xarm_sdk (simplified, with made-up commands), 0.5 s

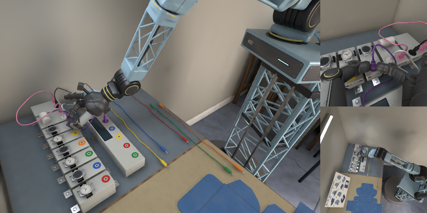R 946 58 87, 83 8 -55, 9 -100 -1, 10, tips 0 -18 158, 30 118 162, 0 16 160, -30 120 160. Base. Camera 756 662 612, -22 -76 -61, -97 21 9
arm.set_servo_cartesian([945.8, 58.2, 86.6, -178.9, -56.4, 4.1])
arm.set_gripper_position(57)
arm.move_thumb(0.0, -17.9, 157.9)
arm.move_index(30.3, 118.4, 162.4)
arm.move_middle(0.0, 15.6, 159.7)
arm.move_ring(-30.3, 120.5, 160.5)
base.move(0.0, 0.0, 0.0)

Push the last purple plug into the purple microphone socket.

arm.set_servo_cartesian([954.2, 57.7, 99.6, -178.8, -56.5, 3.9])
arm.set_gripper_position(69)
arm.move_thumb(0.0, -19.0, 158.0)
arm.move_index(30.3, 125.1, 156.8)
arm.move_middle(0.0, 17.0, 159.9)
arm.move_ring(-30.3, 125.5, 156.5)
base.move(-0.2, 0.0, 0.0)
